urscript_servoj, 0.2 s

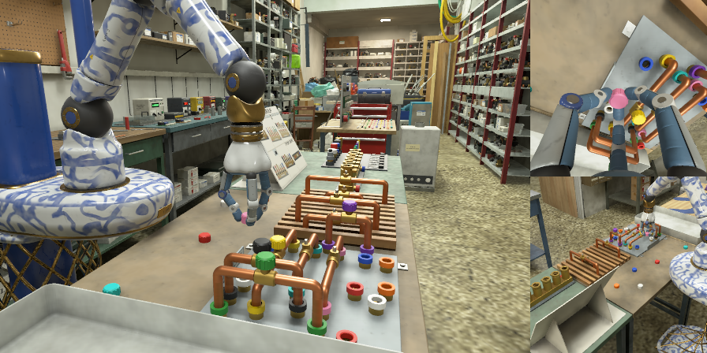R joints -1 29 -15 107 10 45 -20, 496 -82 88, 0 0 -100, 100 1 0, 20, tips 0 -19 146, 16 9 146, -15 9 146. Torso joints 591. Base. Camera 738 -719 338, -30 92 -24, 95 31 -1
servoj([-0.0155, 0.5043, -0.2546, 1.8762, 0.1790, 0.7828, -0.3426])
rq_move(219)
set_thumb([0.000, -0.019, 0.146])
set_index([0.016, 0.009, 0.146])
set_middle([-0.015, 0.009, 0.146])
set_torso([0.591])
set_base([0.000, 0.000, 0.0000])

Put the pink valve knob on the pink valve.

servoj([0.0054, 0.6100, -0.2450, 1.6577, 0.1853, 0.8914, -0.3309])
rq_move(246)
set_thumb([0.000, -0.004, 0.139])
set_index([-0.003, -0.002, 0.135])
set_middle([0.003, -0.002, 0.135])
set_base([0.000, 0.000, 0.0004])
